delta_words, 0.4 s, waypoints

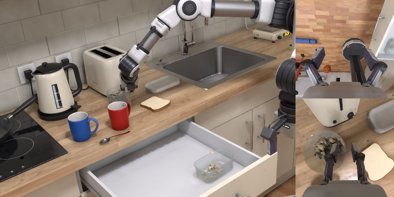R -153 685 1538, -13 75 65, 98 -1 21, 34. L 284 560 750, 0 100 0, -59 0 81, 96. Camera 767, -4 43 90, 99 10 0

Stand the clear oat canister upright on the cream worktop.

R right 1 up 17 near 4 tipaway 0 L right 0 tipaway 0
